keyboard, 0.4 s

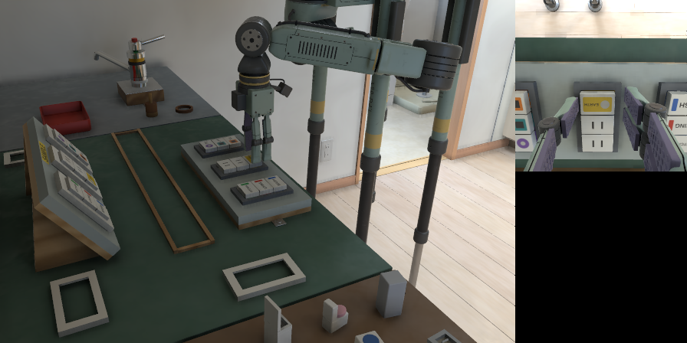R -6 465 990, 0 100 0, 43 0 -90, 53. Base. Camera 540, 0 47 88, 100 0 0

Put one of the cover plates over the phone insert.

> d5 r9 s80 z13
